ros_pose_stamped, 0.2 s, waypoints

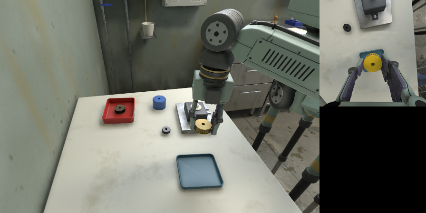R 594 91 1003, 0 0 -100, -95 31 0, 44. Base. Camera 788 432 1340, -16 -79 -60, -98 20 1
pose: {position: {x: 0.5939, y: 0.0909, z: 1.0027}, orientation: {x: -0.587, y: 0.809, z: 0.001, w: 0.003}}
gripper: {position: 0.0441}
base: {forward: 0.0000, left: 0.0000, turn_left: 0.000}

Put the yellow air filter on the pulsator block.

pose: {position: {x: 0.5784, y: 0.0416, z: 1.0047}, orientation: {x: -0.587, y: 0.810, z: -0.001, w: 0.001}}
gripper: {position: 0.0411}
base: {forward: -0.0001, left: 0.0001, turn_left: 0.000}
